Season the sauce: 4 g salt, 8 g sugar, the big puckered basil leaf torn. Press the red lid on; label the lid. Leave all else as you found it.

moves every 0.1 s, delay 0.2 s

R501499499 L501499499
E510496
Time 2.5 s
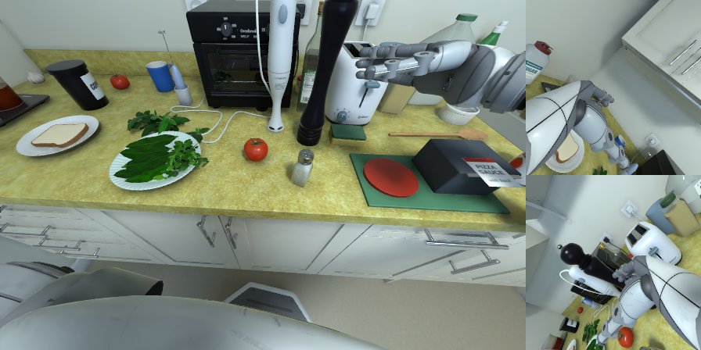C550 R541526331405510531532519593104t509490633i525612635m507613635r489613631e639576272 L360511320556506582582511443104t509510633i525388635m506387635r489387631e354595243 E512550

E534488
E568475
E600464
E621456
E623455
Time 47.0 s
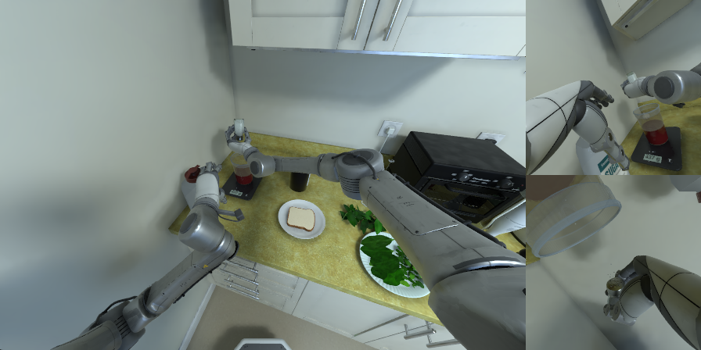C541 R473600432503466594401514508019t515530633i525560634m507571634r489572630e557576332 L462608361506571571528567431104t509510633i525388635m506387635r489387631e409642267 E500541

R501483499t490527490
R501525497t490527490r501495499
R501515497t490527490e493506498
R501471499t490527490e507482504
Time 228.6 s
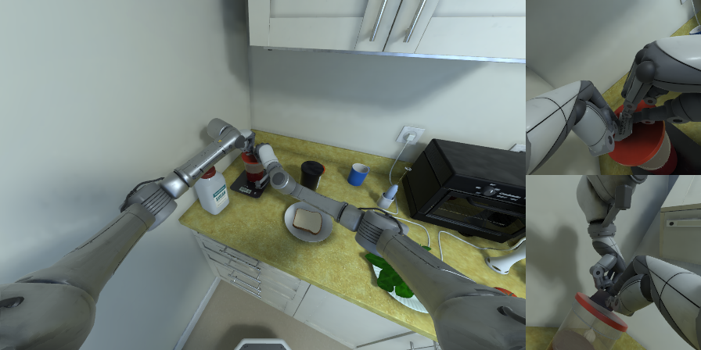C541 R490618422466550580480413546000t517541634i518555635m507548568r489546560e578610313 L484622432515597522445526421000t522453587i519450634m506453581r489457572e423594325 E500541

Rt500498499i500504499
R501498496t499494499i498509500m500499505r500498504 Li499494502
R502498494t499494500i498509501r500497507
R504498491t500496500i499507501m500499508r500497507
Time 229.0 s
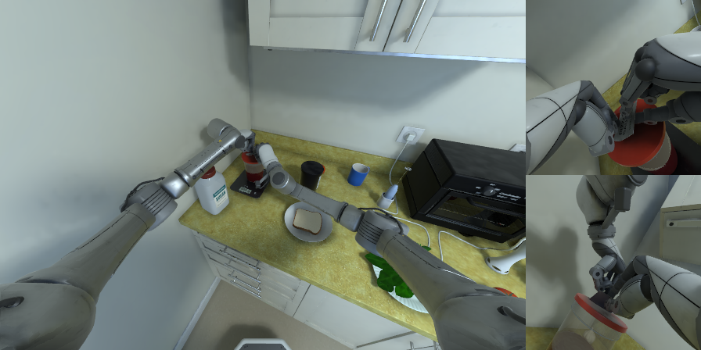C541 R490617422466550580480413546001t516536634i518559634m507548569r489546561e578610313 L484622432515597522445526421000t522453587i519450634m506453581r489457572e423594325 E500541

R505498488t500498500m500500506r500499506 L500502498i499494502
R506498486t500500499m500501504r500500504
R507498484m500500502r500501503e512502495
R509497481t500501499m500500502
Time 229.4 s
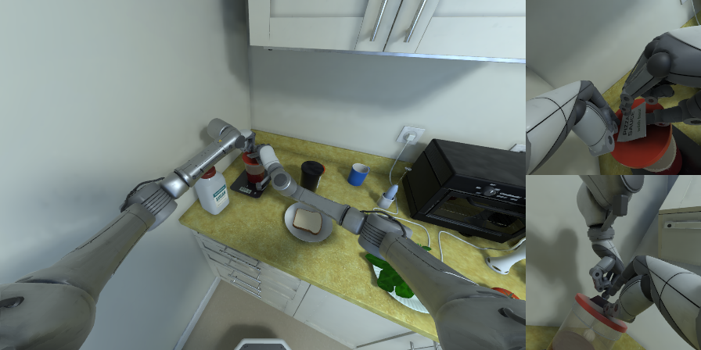C541 R491617418466550580480413546009t515531634i517565635m507547577r489543569e581612311 L484622432515597521445526421000t522452587i518445636m506453581r489457572e423594325 E500541

R509496479t500501500m500500502r500500501 Li499500500
R509494479m500500502 Li500501500
R508493479t500502501
R510491477 Li500501500
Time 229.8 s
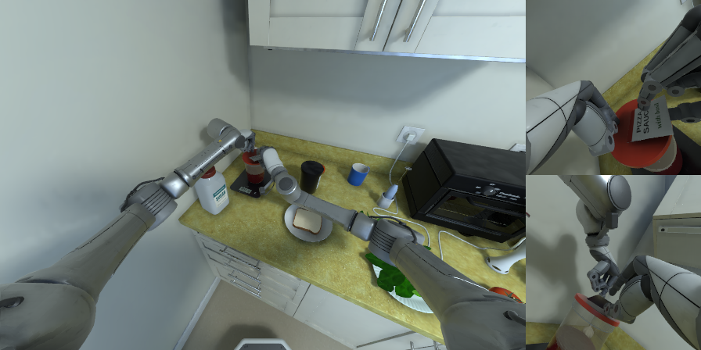C541 R495616410466550580480413546008t516532634i517566635m507547579r489543571e587613307 L484622432515597522445526421000t522452587i518445636m506453581r489457572e423594325 E500541

R511489473e520499490
R513488470e523497489 Li500502499
R513487470e522497489 Li500503499
R512488470e521498488
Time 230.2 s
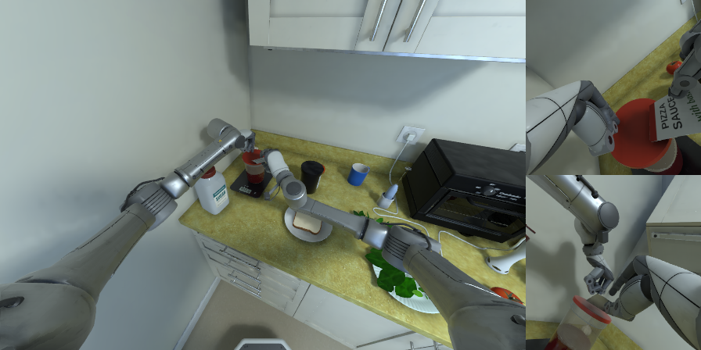C541 R500612400466550580480413546006t516534634i517566635m507547580r489543571e596614302 L484622432515597522445526421000t522452587i518446635m506453581r489457572e423594325 E500541

R511488472e518498489 Li500501500
R509490475e516498491 Li500502499
R507493481
R503496490
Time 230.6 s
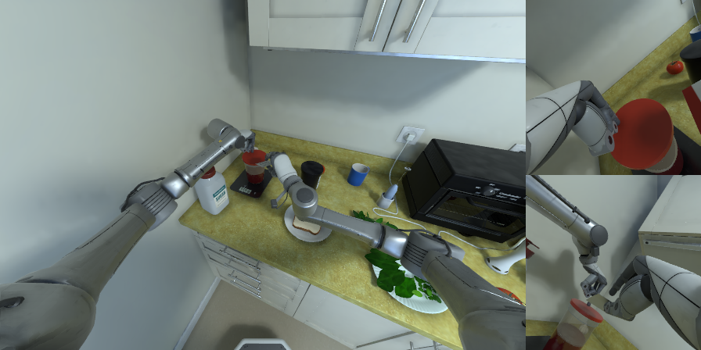C541 R504608389466550580480413546006t516534634i517566635m507547580r489543571e604613298 L484622433515597522445526421000t522452587i518446635m506453581r489457572e423594325 E500541

R501498497 Li500501500
hold
Li500502499
Li501505498
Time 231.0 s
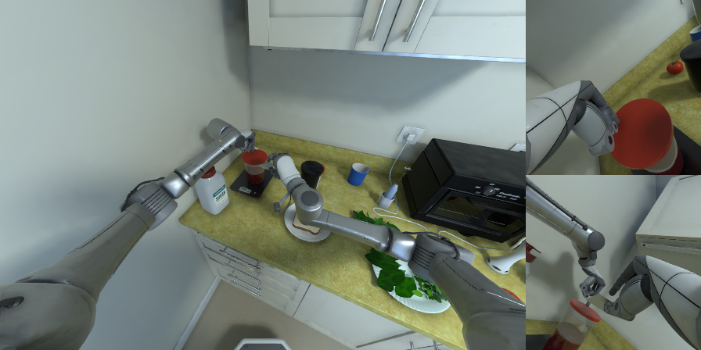C541 R505606386466550580480413546006t516534634i517566635m507547580r489543571e606612297 L484622433515597522445526421000t522452587i518446635m506453581r489457572e423594325 E500541

hold
R499500500 Li500502499
Li500502499
Rt500499500
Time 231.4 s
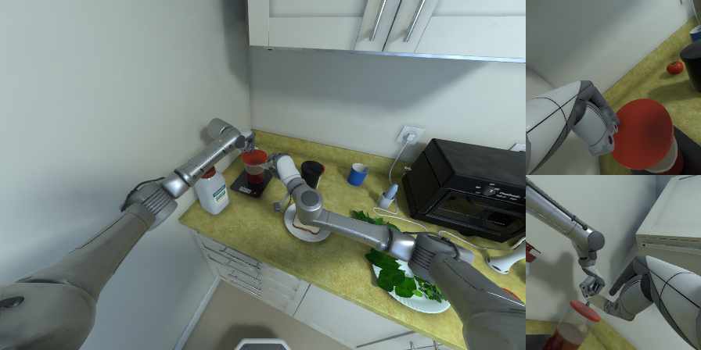C541 R505607387466550580480413546006t516534634i517566635m507547580r489543571e606612296 L484622433515597522445526421000t522452587i518446635m506453581r489457572e423594325 E500541

Li501508498
hold
Li501509497
Li501508497
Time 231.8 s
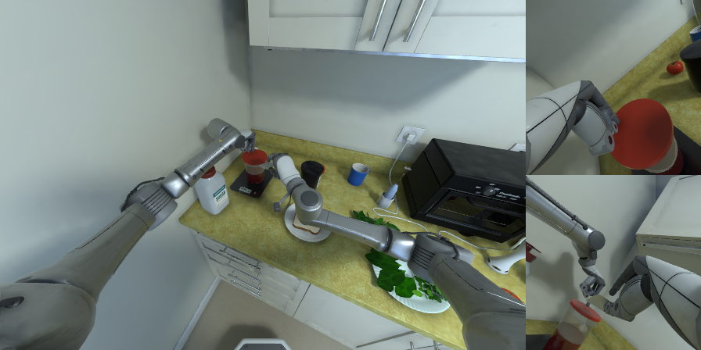C541 R505607387466550580480413546007t516533634i517566635m507547580r489543571e606612297 L484622433515597522445526421000t522452587i518447635m506453581r489457572e423594325 E500541

hold
hold
Rt500501500
hold
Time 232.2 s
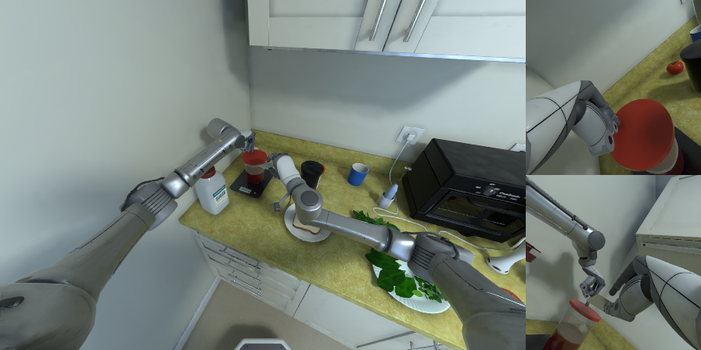C541 R505607387466550580480413546007t516533634i517566635m507547580r489543571e606612296 L484622433515597522445526421000t522452587i519450634m506453581r489457572e423594325 E500541

Li501505498
hold
hold
hold
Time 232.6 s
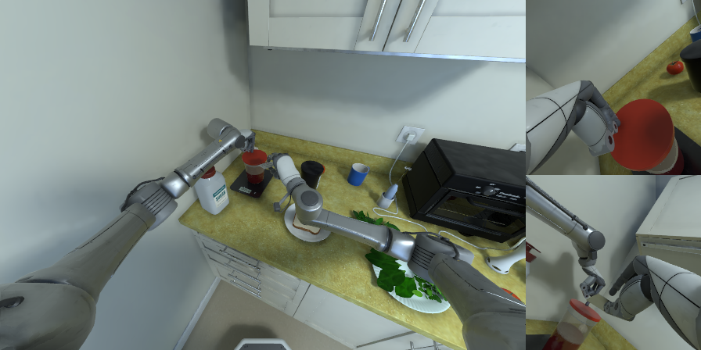C541 R505607387466550580480413546006t516534634i517566635m507547580r489543571e606612296 L484622433515597522445526421000t522452587i519450634m506453581r489457572e423594325 E500541

hold
hold
hold
Li501504498
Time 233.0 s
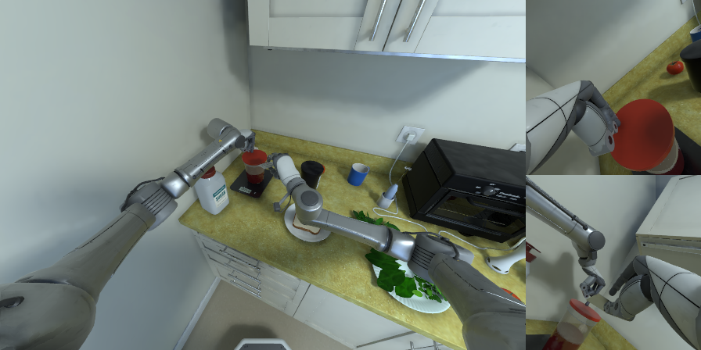C541 R505607387466550580480413546006t516534634i517566635m507547580r489543571e606612296 L484622433515597522445526421000t522452587i519450634m506453581r489457572e423594325 E500541

Li500503499
Rt500499499 Li501504498
hold
Rt500499500 Li500502499
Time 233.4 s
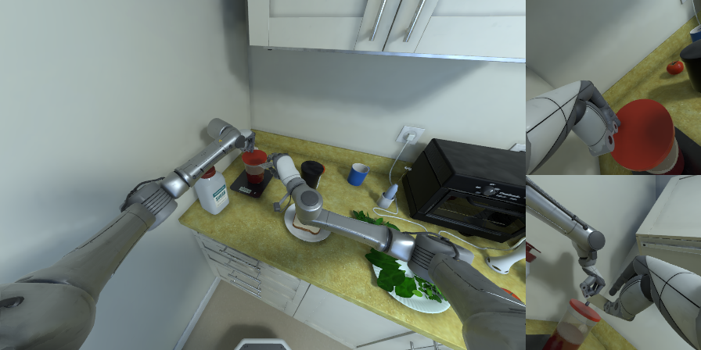C541 R505607387466550580480413546006t516534634i517566635m507547580r489543571e606612297 L484622433515597522445526421000t522452587i519451634m506453581r489457572e423594325 E500541

Li500504499
hold
Li501505498
Li500502499
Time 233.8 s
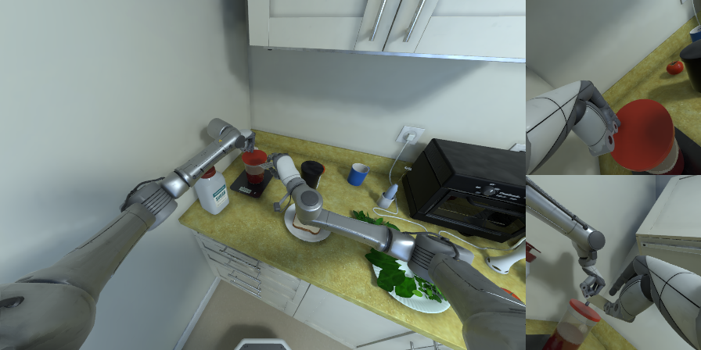C541 R505607387466550580480413546007t516533634i517566635m507547580r489543571e606612297 L484622433515597522445526421000t522452587i519451633m506453581r489457572e423594325 E500541

Rt500501500
Li500503499
Li501504498
Li500503498
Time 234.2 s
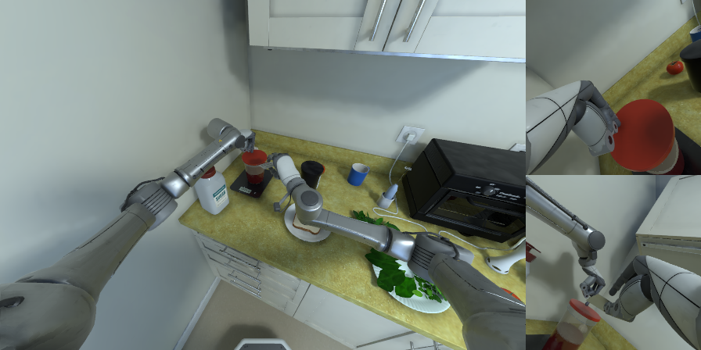C541 R505607387466550580480413546007t516533634i517566635m507547580r489543571e606612297 L484622433515597522445526421000t522452587i519451633m506453581r489457572e423594325 E500541

Li500502499
Li500502499
Li500501500
Li500503499
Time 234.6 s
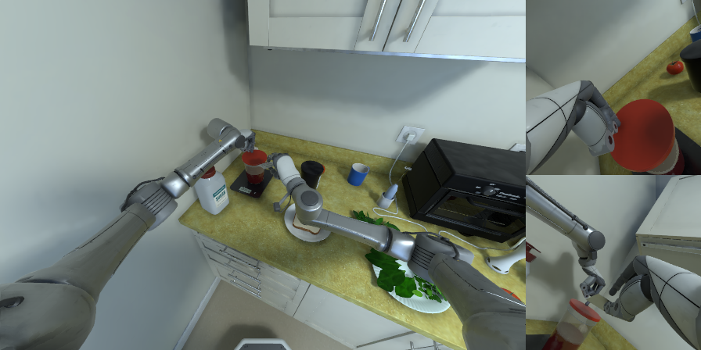C541 R505607387466550580480413546006t516534634i517566635m507547580r489543571e606612297 L484622433515597522445526421000t522452587i519451633m506453581r489457572e423594325 E500541

Li501504498
hold
hold
hold
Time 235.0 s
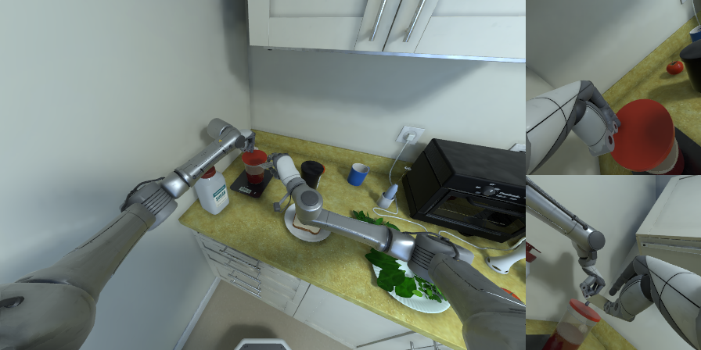C541 R505607387466550580480413546006t516534634i517566635m507547580r489543571e606612297 L484622433515597522445526421000t522452587i519451633m506453581r489457572e423594325 E500541

Li500503499
Li500504499
Li501505498
Rt500500501 Li501506497
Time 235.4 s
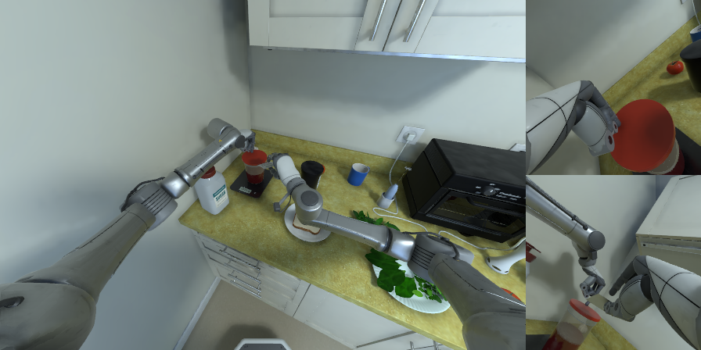C541 R505607387466550580480413546006t516534634i517566635m507547580r489543571e606612297 L484622433515597522445526421000t522452587i519452633m506453581r489457572e423594325 E500541

Li501506497
hold
hold
hold
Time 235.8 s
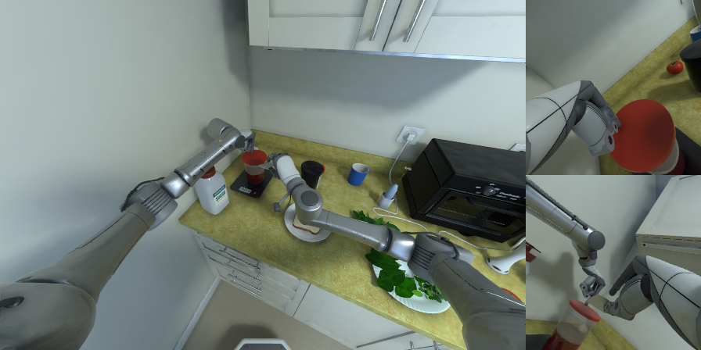C541 R505607387466550580480413546006t516534635i517566635m507547580r489543571e606612296 L484622433515597522445526421000t522452587i520454632m506453581r489457572e423594325 E500541

Rt500500499
Li501504498
hold
Li501505498
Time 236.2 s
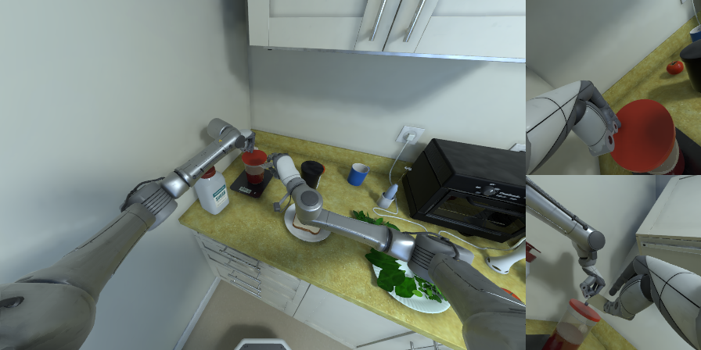C541 R505607387466550580480413546006t516534634i517566635m507547580r489543571e606612296 L484622433514597522445526421000t522452587i520454632m506453581r489457572e423594325 E500541

hold
hold
hold
Li500503498
